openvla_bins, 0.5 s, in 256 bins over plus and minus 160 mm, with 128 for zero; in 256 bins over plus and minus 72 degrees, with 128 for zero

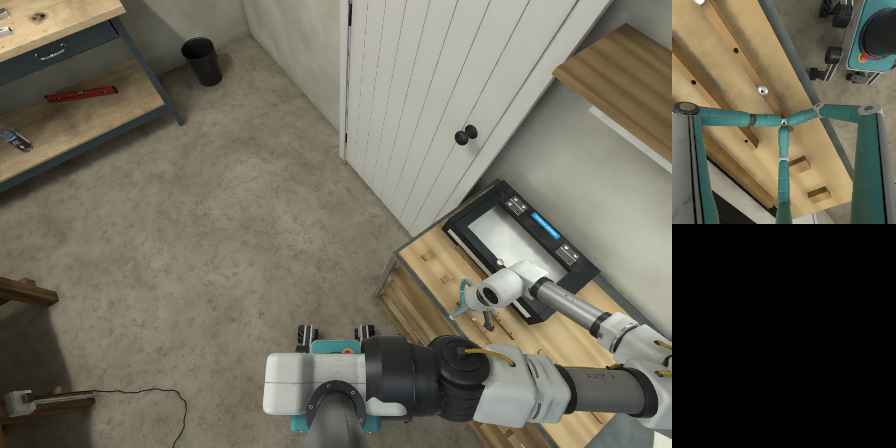R 417 278 1092, 0 39 92, -90 -39 17, 8, tips 0 -10 167, 9 5 167, -9 5 168. Base. Camera 1950, -1 -40 -92

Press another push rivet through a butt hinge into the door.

128 128 128 128 128 128 0 128 130 127 123 126 126 132 126 126 128 128 128
